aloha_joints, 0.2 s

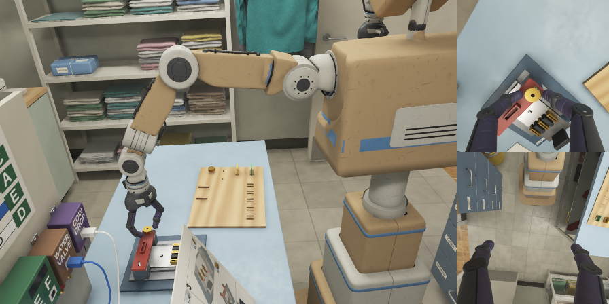R joints 133 -2 -100 84 -84 43 85, 343 -50 393, 0 0 -100, 0 100 0, 126, tips 0 -74 146, 0 74 147. L joints 2 106 -98 79 8 27 -140, -6 718 78, 0 0 -100, 62 -78 0, 33, tips 0 25 146, 0 -25 147. Torso joints 572. Base. Camera -816 527 780, 86 -6 -50, -10 -99 -5
[0.031, 1.855, -1.719, 1.381, 0.135, 0.470, -2.450, 0.26, 0.000, 0.025, 0.146, 0.000, -0.025, 0.147, 2.315, -0.035, -1.739, 1.467, -1.465, 0.752, 1.479, 1.00, 0.000, -0.074, 0.146, 0.000, 0.074, 0.147, 0.572, 0.000, 0.000, 0.000]

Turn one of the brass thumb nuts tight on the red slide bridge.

[0.214, 1.862, -1.797, 1.376, 0.014, 0.480, -2.076, 0.28, 0.000, 0.026, 0.146, 0.000, -0.026, 0.147, 2.314, -0.034, -1.738, 1.469, -1.464, 0.750, 1.481, 1.00, 0.000, -0.074, 0.146, 0.000, 0.074, 0.147, 0.573, 0.000, 0.000, 0.000]
